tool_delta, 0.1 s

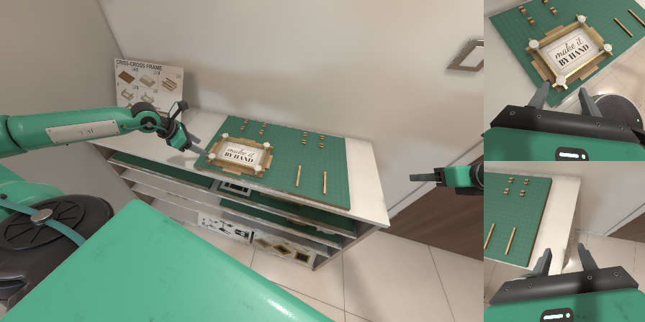R 540 411 309, -2 82 57, 100 0 3, 52. L -160 447 484, 55 79 27, 43 1 -90, 60. Base. Camera 1376, 0 74 67, 100 0 0

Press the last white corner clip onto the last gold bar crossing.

R500500500500500500500 L499503474499501500500 B500500500
